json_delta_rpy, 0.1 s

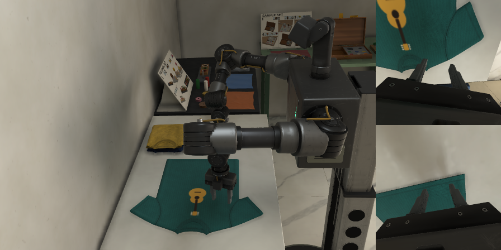R 417 -280 60, 0 0 -100, -100 1 0, 52. L 401 128 117, 0 0 -100, -95 32 0, 54. Base. Camera 323 1253 1112, 14 -85 -50, -99 -11 -8

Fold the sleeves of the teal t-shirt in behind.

{"right": {"position": {"x": -0.1, "y": 0.4, "z": -3.9}}, "left": {"position": {"x": 2.5, "y": 5.0, "z": -10.6}, "rotation": {"roll": 0.1, "pitch": 0.3, "yaw": 2.4}}}
